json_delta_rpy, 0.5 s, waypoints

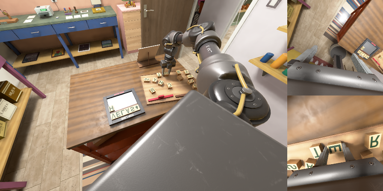R 474 -663 896, 0 0 -100, -53 -85 0, 43. L 584 237 1314, 1 0 -100, 0 -100 0, 110. Base. Head -43 53. Camera 88 -51 1490, 45 -41 -79, -68 -73 -1

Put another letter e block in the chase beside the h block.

{"right": {"position": {"x": -0.7, "y": 2.1, "z": 35.9}, "rotation": {"roll": 0.3, "pitch": 0.1, "yaw": -0.3}, "grip": 0.31}, "left": {"position": {"x": 0.1, "y": 0.4, "z": 0.3}, "rotation": {"roll": 0.2, "pitch": 0.3, "yaw": -0.3}}, "base": {"forward": -0.1, "left": -0.1, "turn_left": 0.0}}
